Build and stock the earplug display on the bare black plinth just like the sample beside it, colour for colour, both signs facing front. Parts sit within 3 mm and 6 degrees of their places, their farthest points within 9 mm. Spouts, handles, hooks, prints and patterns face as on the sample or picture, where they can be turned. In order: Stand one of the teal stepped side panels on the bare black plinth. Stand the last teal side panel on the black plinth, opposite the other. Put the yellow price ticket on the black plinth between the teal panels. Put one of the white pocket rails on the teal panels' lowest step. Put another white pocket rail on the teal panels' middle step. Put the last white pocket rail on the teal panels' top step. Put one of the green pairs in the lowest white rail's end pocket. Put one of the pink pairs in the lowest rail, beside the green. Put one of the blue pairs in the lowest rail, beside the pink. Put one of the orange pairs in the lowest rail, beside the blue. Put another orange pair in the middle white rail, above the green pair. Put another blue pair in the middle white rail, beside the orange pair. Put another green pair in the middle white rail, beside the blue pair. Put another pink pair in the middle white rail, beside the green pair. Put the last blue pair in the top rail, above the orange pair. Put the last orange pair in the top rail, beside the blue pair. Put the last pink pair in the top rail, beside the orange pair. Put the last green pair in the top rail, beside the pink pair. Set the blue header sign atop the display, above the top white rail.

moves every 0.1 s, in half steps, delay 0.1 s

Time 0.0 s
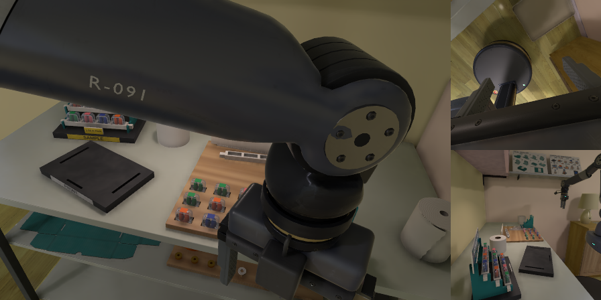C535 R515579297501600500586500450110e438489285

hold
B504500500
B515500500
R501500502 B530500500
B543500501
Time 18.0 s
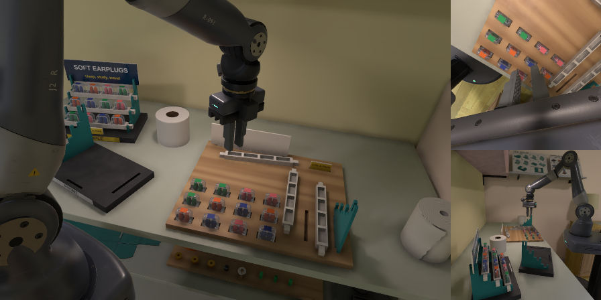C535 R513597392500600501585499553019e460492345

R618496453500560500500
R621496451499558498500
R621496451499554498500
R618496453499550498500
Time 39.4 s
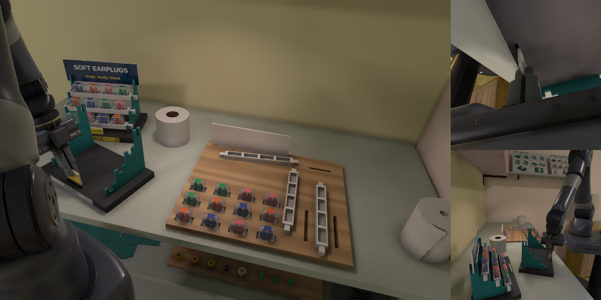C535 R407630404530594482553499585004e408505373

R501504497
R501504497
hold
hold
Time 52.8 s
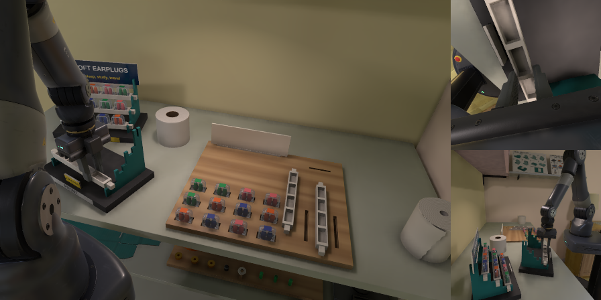C535 R420631404504600498553500585024e424498368

R503510496
R501508497
R501502497
hold
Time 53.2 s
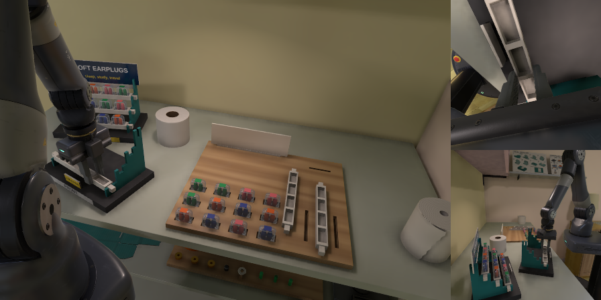C535 R420633403504600498553500585024e424499369

hold
R502502499498500496500
R502506499496500493500
R500504500497500495500
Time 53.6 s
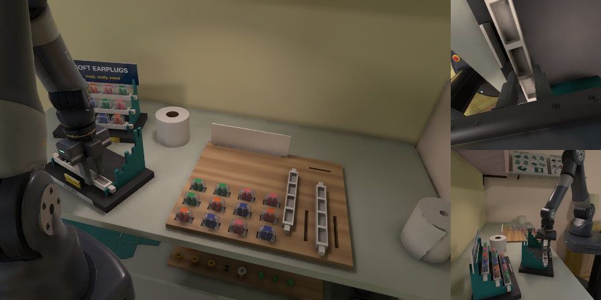C535 R421634403506600496553500585024e423500370

hold
hold
R502500499
R502500499500500500505
hold
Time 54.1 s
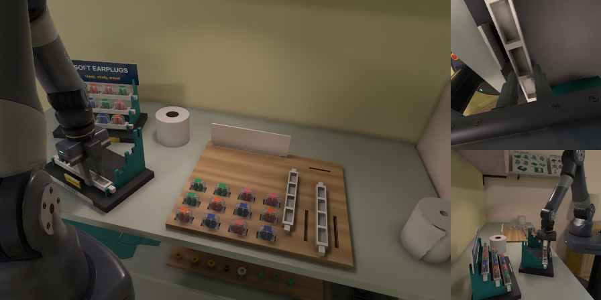C535 R421634404507600496552500585028e423500371

hold
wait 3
R502484499
R502468499
R502446499
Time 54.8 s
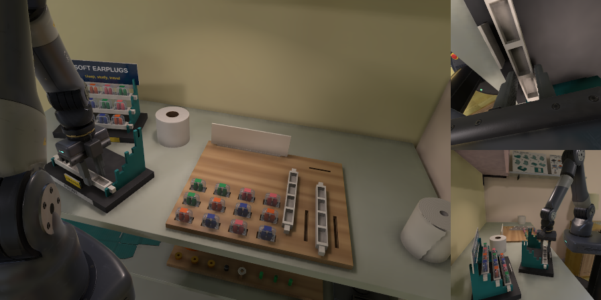C535 R421632404507600496553500585029e423498368

R502428499
R508418498
R518420495500502500507
R544448488500508500500
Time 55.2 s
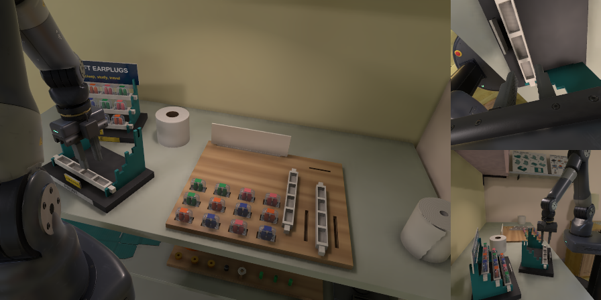C535 R422616403507600496553500585030e426491354

R573476484500512500500
R599496477501518502500
R613506474501524502500
R621510472501528502500
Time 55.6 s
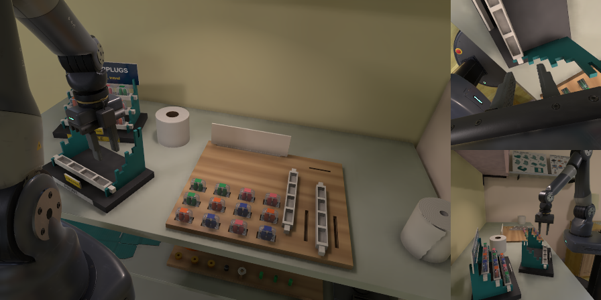C535 R439612400505600496562500578036e434489348

R622512474500530500500
R624512473502534499500
R622510474503536501500
R621510472503536501500
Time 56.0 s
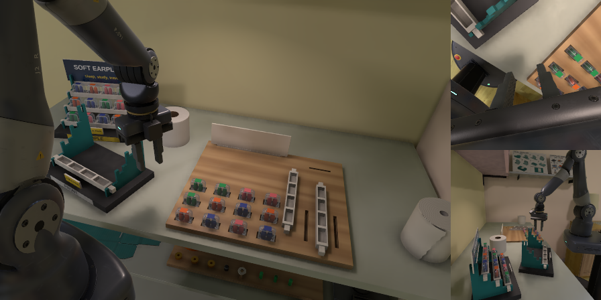C535 R465614394503600496579500561036e445490349

R621512472502538499500
R624512473502538499500
R622510474502538499500
R625512475502540499500
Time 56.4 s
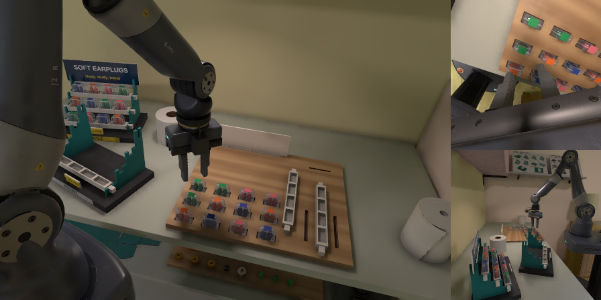C535 R492616388500600497593501537036e459493350

R620512475502538499500
R622512474504536498500
R622512474504536498500
R622512474502534499500
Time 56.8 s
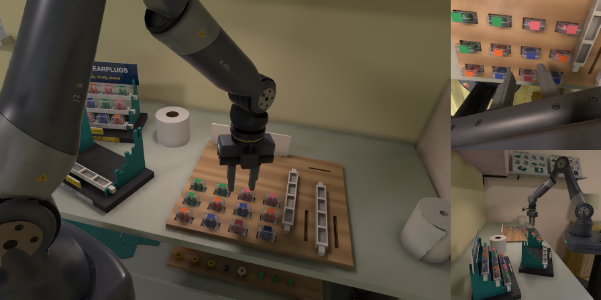C535 R518619383500600499600501509036e474500349

R622512474501532497500
R624510473501530497500
R620512475502526499500
R600522479502518499500
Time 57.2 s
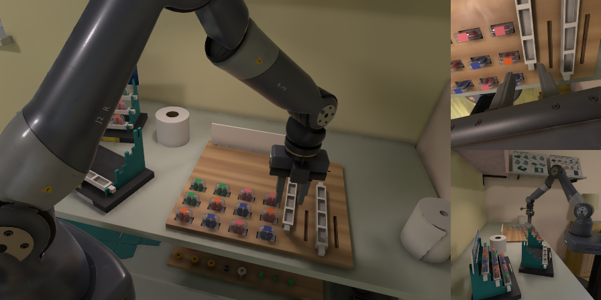C535 R546621377500600500599500486036e490511348

R573532484501512497500
R544536490
R520536494
R504520498
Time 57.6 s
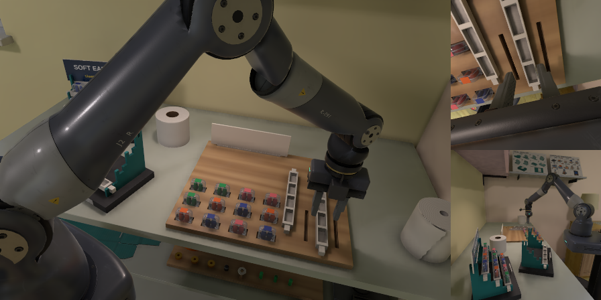C535 R560628374500600501598500478036e498520348

R498506501500502500500
hold
hold
hold
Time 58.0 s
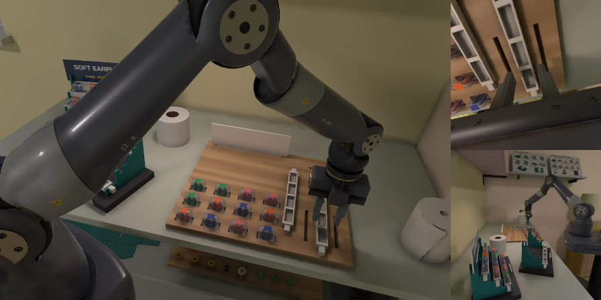C535 R560630374500600501597500477036e499520348

R499498498
hold
R496498497
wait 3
R498510501
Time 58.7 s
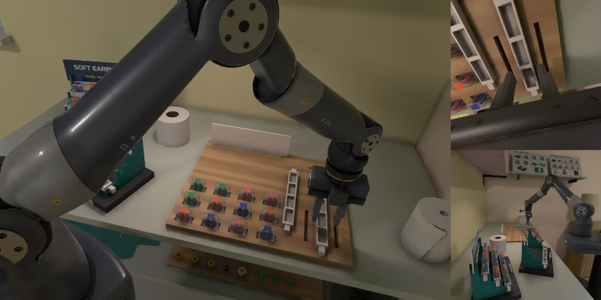C535 R560630374500600501597500477036e499520348

R498524501501498497500
R497532499
R497532499500500500497
R499524498
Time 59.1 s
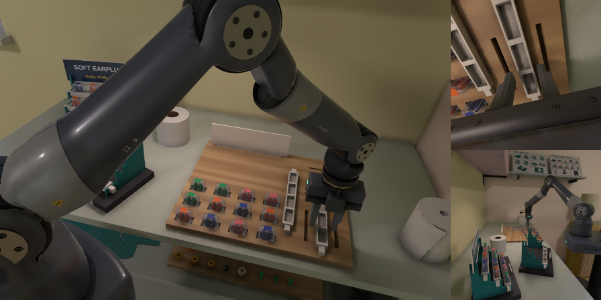C535 R560636374501600501598499478034e500523349

R499514498500500500497
hold
R499500498500500500497
R500498500
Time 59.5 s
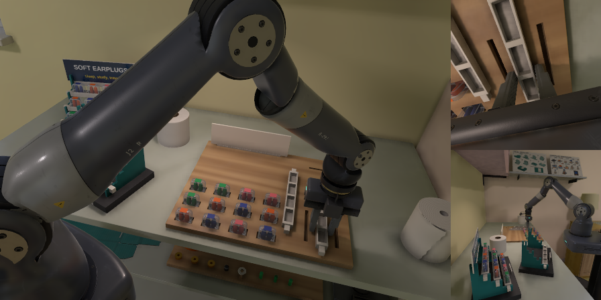C535 R560638374501600501598500478028e501524349

R498498501500500500497
hold
R499498498502500499497
hold
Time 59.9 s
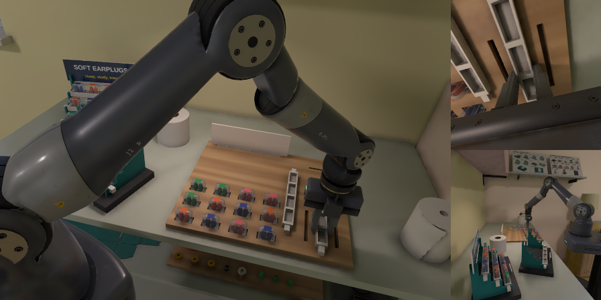C535 R560638374501600501597500478024e501524349

hold
R499484498
R497466499
R491444500
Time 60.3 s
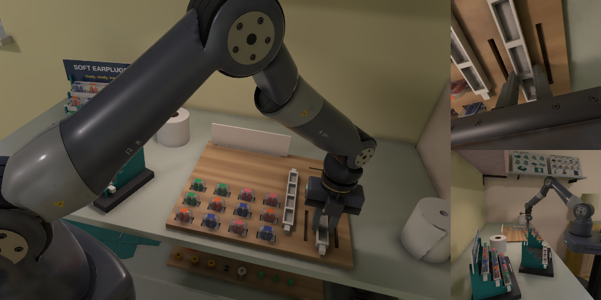C535 R560635374501600501597499478024e500522348

R480430504500498500500
R448436514500490500500
R416448524500484500500
R393456532502478499500
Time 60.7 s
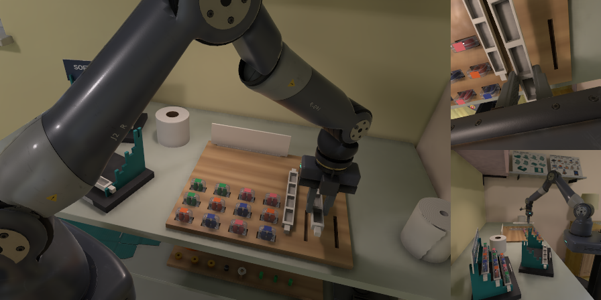C535 R549622377501600501599499484024e489510348

R384460532502474499500
R381462532500472500500
R380462534501468502500
R380462534501464502500
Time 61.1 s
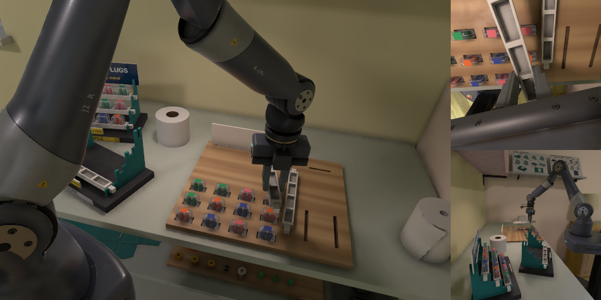C535 R523613384501600502600499506024e471498348

R382464533501462502500
R380464534501462502500
R382464533501462502500
R377460533501460502500
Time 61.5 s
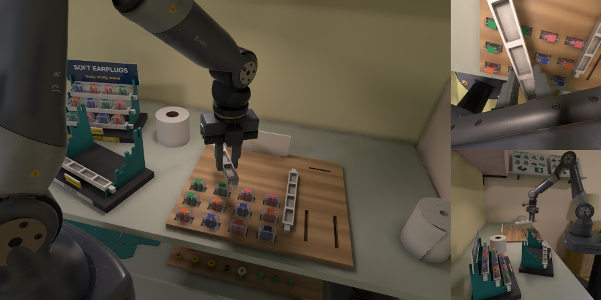C535 R496606392500600503594499534024e454490345

R378462535502460504500
R380466534502460504500
R378470535501460502500
R377482536501462502500
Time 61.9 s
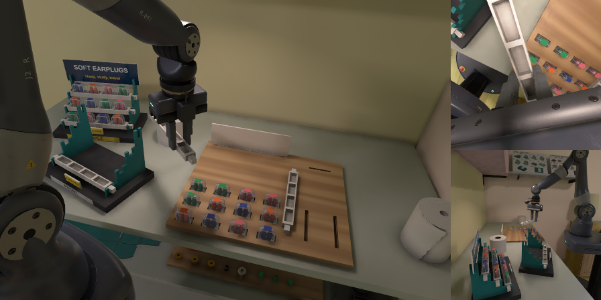C535 R470598399499600503579499561024e441487339

R375492537502464504500
R374506535502466504500
R377520536501470502500
R385532534501476502500
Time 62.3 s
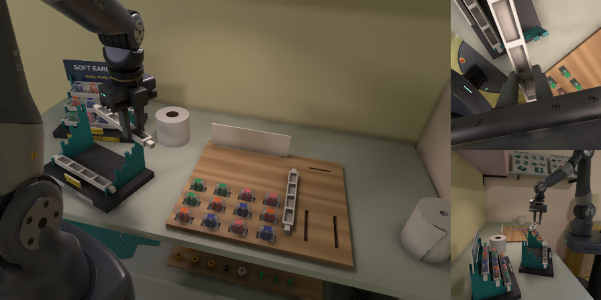C535 R443600406498600503561499579024e435487341

R394542531502480504500
R428560522502488504500
R461574512501494502500
R484566504
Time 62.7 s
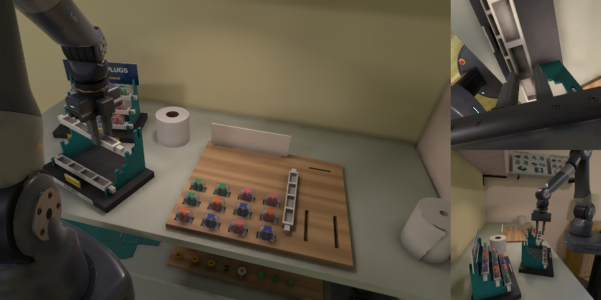C535 R426612411497600503553499585024e430491354

R496546502
R502526499
hold
hold
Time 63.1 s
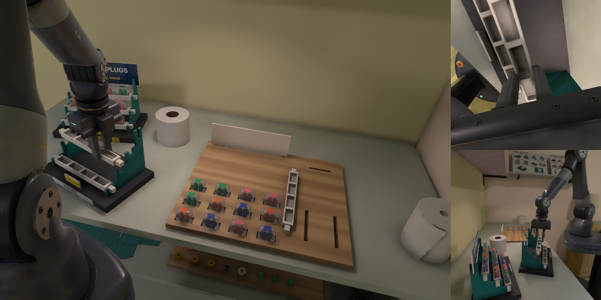C535 R425619411497600503553499585024e430493360

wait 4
R503500501
hold
hold
hold
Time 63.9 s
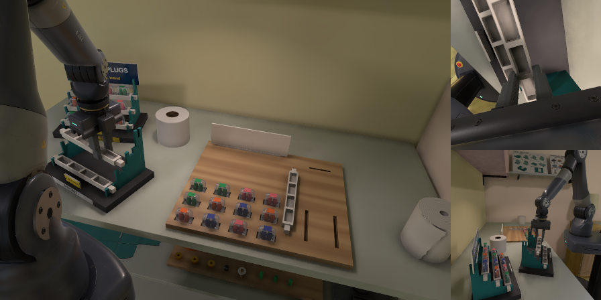C535 R426619412496600503553499585024e430493360

R499500498
hold
R499502498
R499504498
R501504497
R501506497
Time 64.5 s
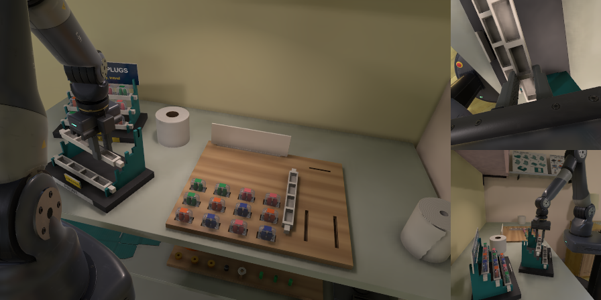C535 R425620412497600503553499585024e430494361

R502510499
R502510499
hold
R501500497
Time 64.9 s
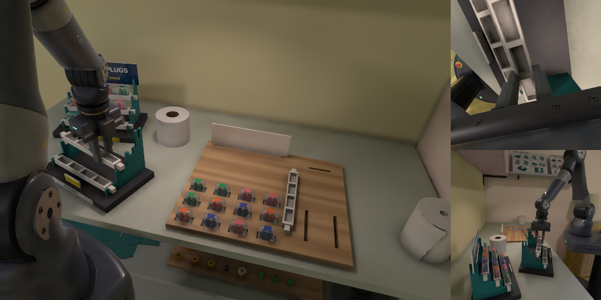C535 R425622412497600503553499585024e430494362

hold
hold
R501504497
R503508496
R503512496
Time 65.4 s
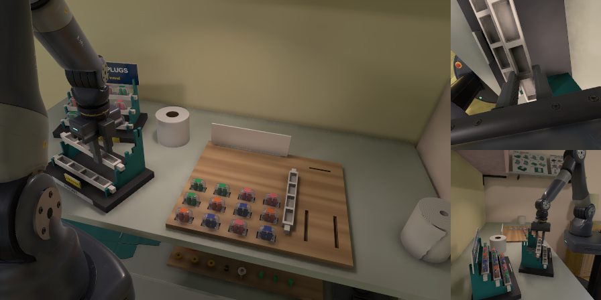C535 R425623411497600503552499585024e430495363

R501512497
hold
hold
hold
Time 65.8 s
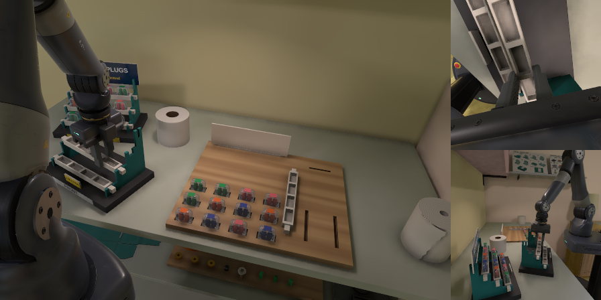C535 R426625411497600503552499585024e430496364

R499502498496500497500
R500504500494500492500
hold
hold
